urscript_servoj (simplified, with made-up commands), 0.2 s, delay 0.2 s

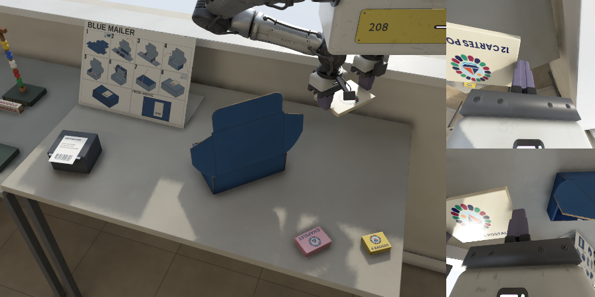R joints -54 29 -69 123 -42 -80 41, -166 -82 985, 1 -1 -100, 57 -82 1, 0. L joints -45 26 -90 110 -45 -86 129, -260 53 987, -1 1 -100, -56 83 1, 0. Torso joints 594. Base. Camera 863 -322 1778, -73 -4 -69, -3 100 -2
right: servoj([-0.9420, 0.5102, -1.2013, 2.1515, -0.7323, -1.3904, 0.7073])
right: rq_move(255)
left: servoj([-0.7934, 0.4536, -1.5721, 1.9131, -0.7866, -1.4996, 2.2463])
left: rq_move(255)
set_torso([0.594])
set_base([0.000, 0.000, 0.0000])

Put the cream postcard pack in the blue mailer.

right: servoj([-0.9432, 0.5102, -1.2052, 2.1516, -0.7294, -1.3837, 0.7084])
right: rq_move(254)
left: servoj([-0.7919, 0.4524, -1.5732, 1.9156, -0.7893, -1.4958, 2.2460])
left: rq_move(254)
set_base([-0.033, -0.106, 0.0234])
